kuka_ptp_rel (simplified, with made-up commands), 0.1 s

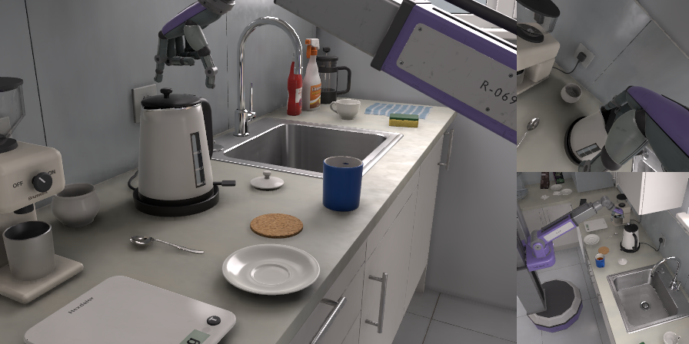R joints 2 114 154 3 -78 -5, 738 -3 276, -1 -1 -100, 100 5 -1, 59, tips 15 -6 122, 16 100 120, 6 36 87, -9 32 78, -18 32 71. Torso joints 569. Camera 209 697 407, 45 -83 -33, -88 -48 0

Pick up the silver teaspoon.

PTP_REL {A1 0.10, A2 -1.44, A3 -10.2, A4 1.99, A5 0.33, A6 -3.97}
GRIP(45.6)
SET_thumb({thumb_x 0.0, thumb_y 3.2, thumb_z -0.9})
SET_index({index_x -0.2, index_y -3.3, index_z -0.3})
